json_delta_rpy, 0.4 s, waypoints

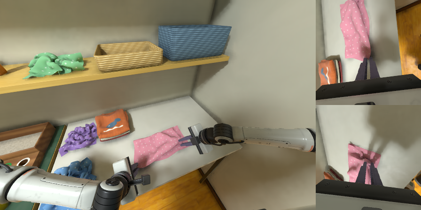R 443 -221 820, 42 34 -84, -85 -19 -50, 15. L 367 47 817, 53 -17 -83, -85 -18 -50, 10. Base. Head -12 40. Camera 153 -18 1376, 75 -16 -64, -21 -98 0

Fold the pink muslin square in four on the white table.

{"right": {"position": {"x": -4.7, "y": -3.1, "z": 10.0}, "rotation": {"roll": 0.0, "pitch": 0.4, "yaw": -0.1}, "grip": 0.21}, "left": {"position": {"x": -5.5, "y": 3.2, "z": 10.0}, "rotation": {"roll": 0.0, "pitch": -0.1, "yaw": -0.1}, "grip": 0.23}, "base": {"forward": -0.3, "left": 0.0, "turn_left": 0.0}}
